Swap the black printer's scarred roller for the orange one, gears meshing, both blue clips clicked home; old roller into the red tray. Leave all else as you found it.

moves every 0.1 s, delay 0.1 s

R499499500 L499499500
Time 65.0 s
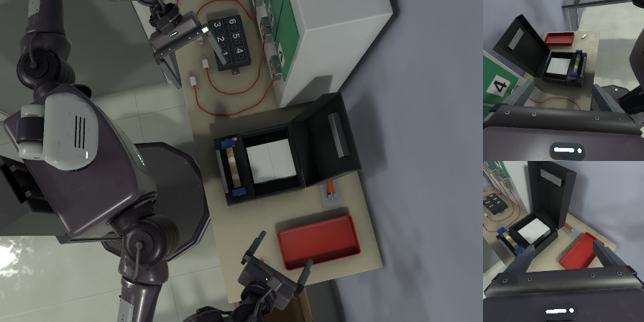C580 R530748241546561565585493447110e442749172 L481738339548563439413528460110e389731413

B496498500
B485492498
B472484497
L495498494 B460478496
B453475495
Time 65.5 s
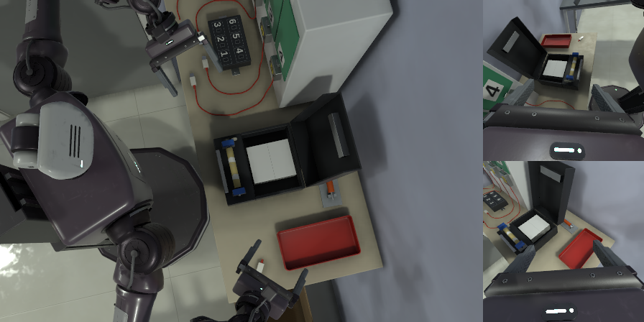C580 R526748233546561564584493447110e438749166 L478739332548562438412528461110e386731407

B452474494
B457476495
B466482496
B479489498
hold
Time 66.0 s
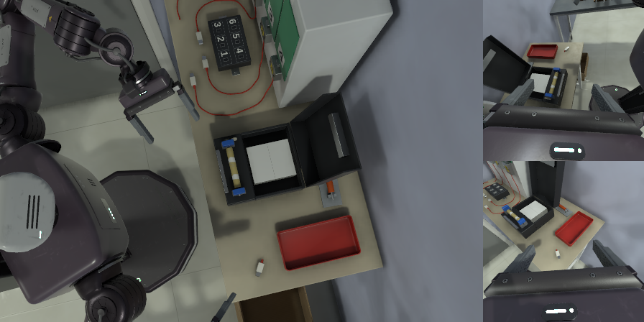C580 R512748206547561564583493445110e424749142 L466738305547563438412529463110e376731384

hold
hold
hold
hold
hold
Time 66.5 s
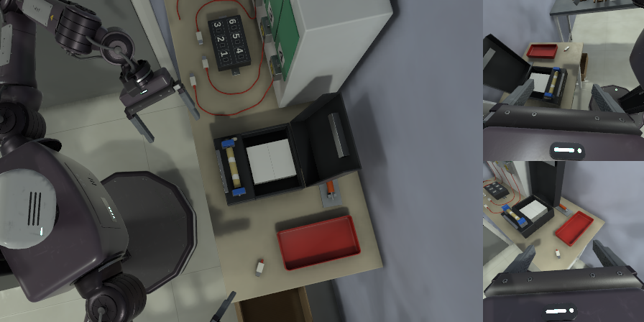C580 R513748207547561564583493445110e423749140 L466739307547563437412528462110e375731382

hold
hold
hold
hold
R497506514500495501460 L509511496499502502460
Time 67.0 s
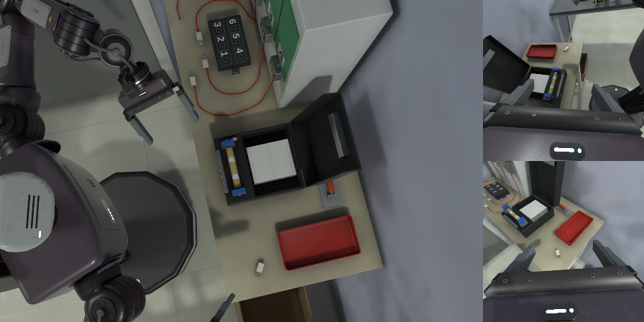C580 R512748207547561564583493445110e422749140 L466738306547563437412528462110e375731382

R495514529499489501460 L521523493498504505460
R496519540499486502460 L531531492497504507460
R495521545500484502500 L534534492497505508500
R493521547500483502460e532494497 L534535491497505508460
R492521546501483502468e536493498 L533535490497505508460
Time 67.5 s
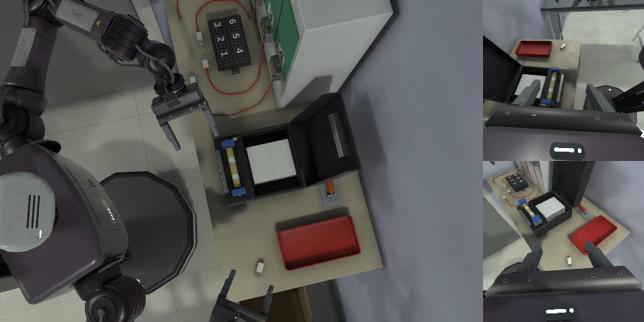C580 R511757225529563572594495466074e431746138 L480753302534564431406516469080e390734381

R492521546501483502500e541490500 L533535490497505508460
R493521546502483501500e544489502 L532534491498505507460
R493521546502483501500 L527528493498504506460
R493520546503484501500 L519520495499503504470
R492520545503484501500 L508510498500501502500
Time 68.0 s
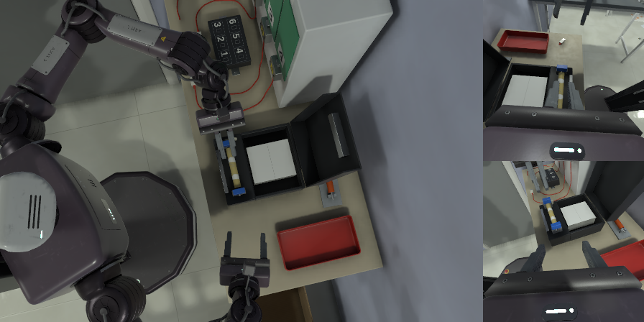C580 R508769251502562579600499498070e454741139 L498771297518564426403501478008e412737373

R493519543503484501500
R494516536503487500500 L498499501
R496511527503491500500
R498505513502496500500
R498501503501499500500
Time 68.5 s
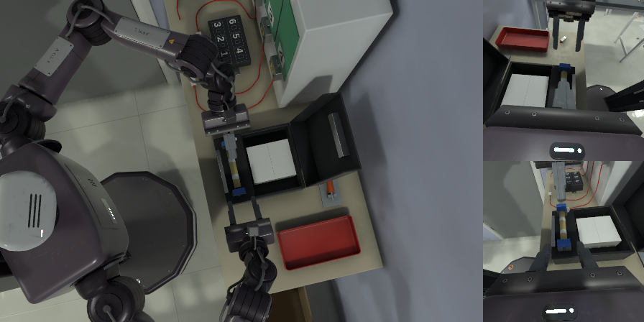C580 R505778270482557580598500522050e477737148 L499772297517565426402500478000e415737372

hold
hold
hold
hold
hold
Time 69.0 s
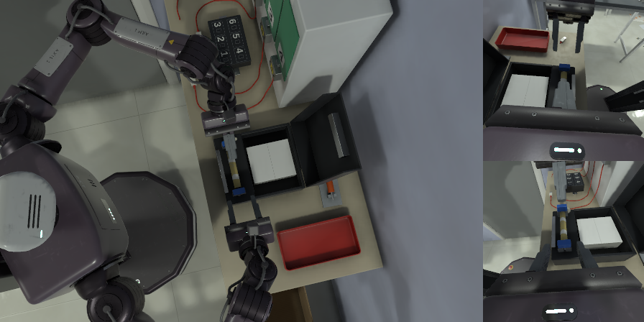C580 R505778270482557580598500522050e477737148 L499772297517565426402500478000e415737372

hold
R498498500 L497498500
hold
R498498501
hold
hold
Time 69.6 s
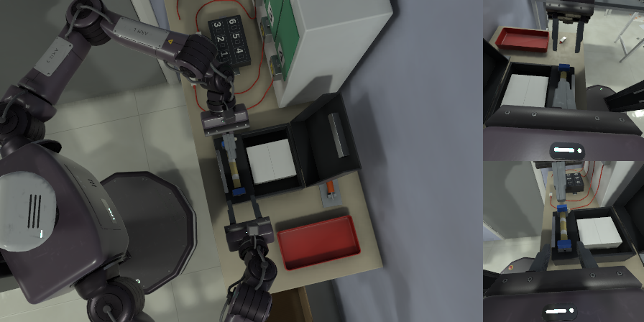C580 R505778270482557580598500522050e477737148 L499772297517565426403500478000e415737372

R497506506 L500511491
R495513512 L501522483
R496515514 L502525482499500500500
R496514513 L501522486
R496511511 L500518490
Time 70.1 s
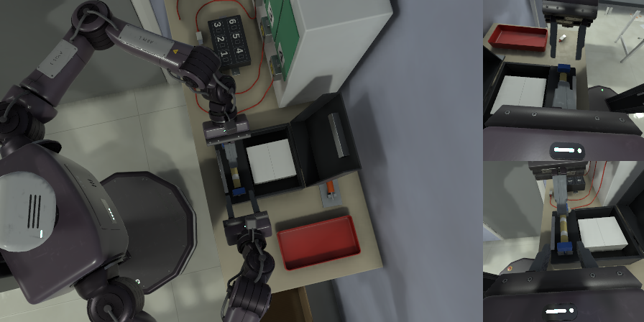C580 R504782274482557580598500522050e481737151 L500780291517564425402500478000e417742370

R496508510 L499513494
R496504506 L499507497
L499502499
hold
R499499500500500500460
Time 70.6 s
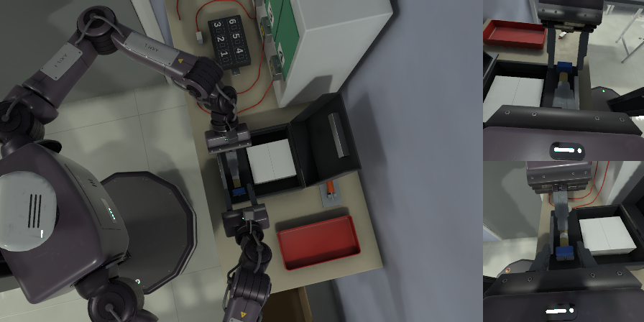C580 R503786278482557580598500522050e484737153 L500786288517564425402500478000e418745369

R499499500500500500460
R499500500500500500460
hold
R498499500500500500462
R497499500
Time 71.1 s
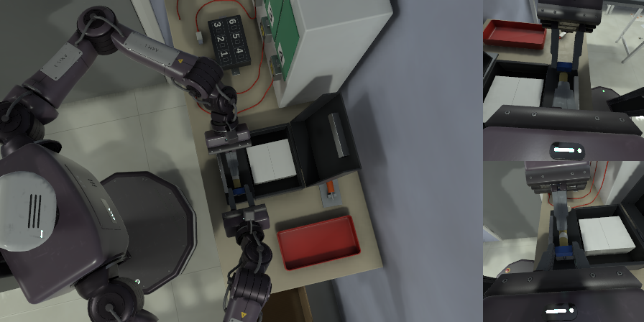C580 R503786278482557580598500522031e484737153 L501786288517564425402500478000e418745369

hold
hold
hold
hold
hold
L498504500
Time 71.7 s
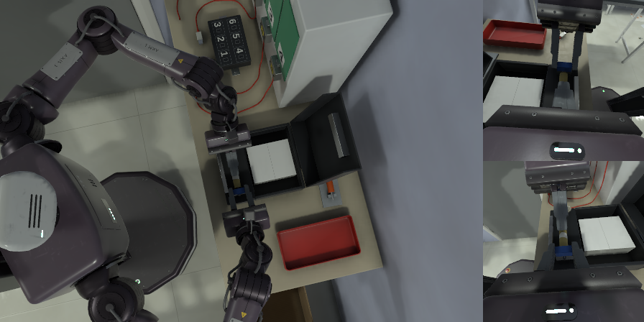C580 R503786278482557580598500522031e484737153 L500786288517564425402500478000e418745369

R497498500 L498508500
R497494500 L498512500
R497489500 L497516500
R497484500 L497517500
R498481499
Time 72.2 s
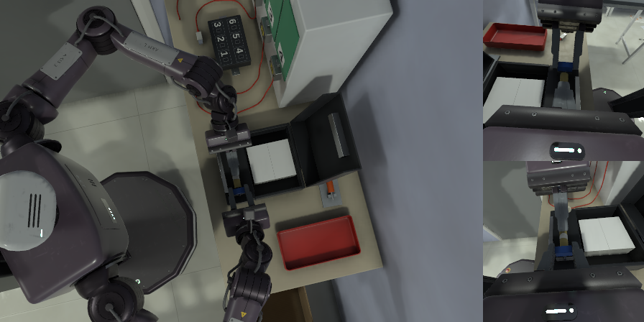C580 R503784278482557580598500522031e484737153 L501786288518562424402502478000e418746369

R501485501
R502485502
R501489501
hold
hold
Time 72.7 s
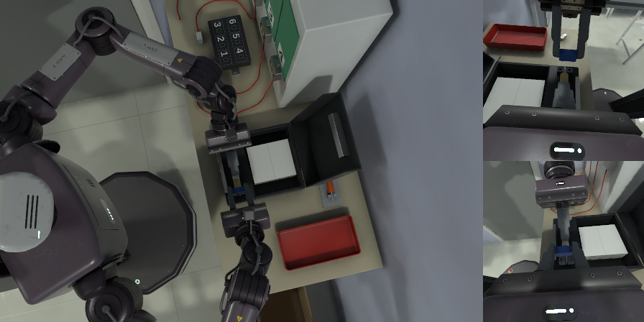C580 R502777278482557580598500522031e484736153 L501786288518562424402502478000e418746369

hold
hold
hold
R501501501
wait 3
R510503510 L496502503
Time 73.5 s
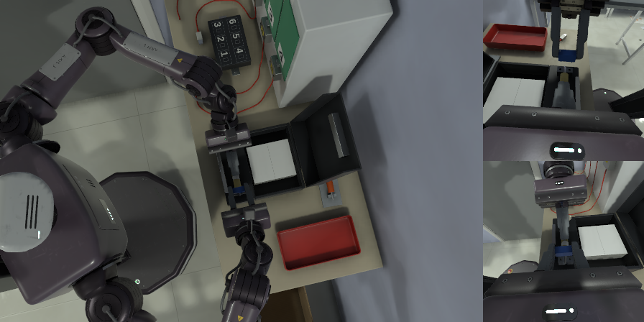C580 R503777278482557580598500522031e484736153 L501786288518562423402502478000e418746369

R522506521 L494489509503500503540
R528508530e530496529 L494480523501500501540
R528509532499501499500e531496531 L491477534498500499540
R523511526 L487487542496500499540
R516516517 L486496545495500498540
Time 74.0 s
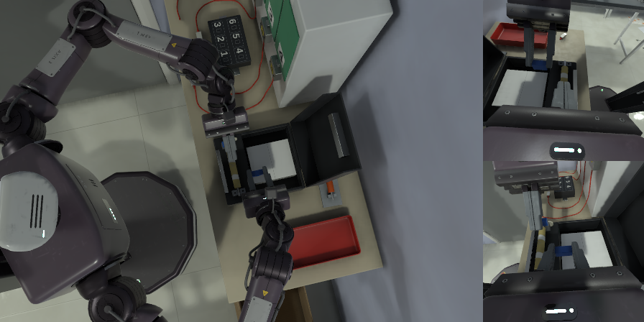C580 R516782291482558580598500522031e496736164 L498779300517562423402500478007e414742372

R511520510 L489500538496500499535
R506520505 L492501528497500500500
R502516501 L496501514
R500511500501500500515
R498506500
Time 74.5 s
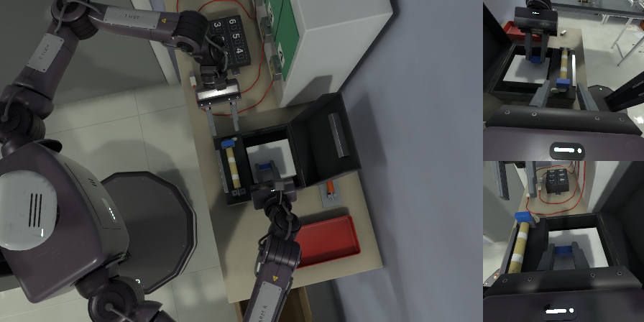C580 R521791296483558580598500521031e501738171 L494779315518557420403500478050e404741377

R498501500500500500500
hold
hold
R499500500
hold
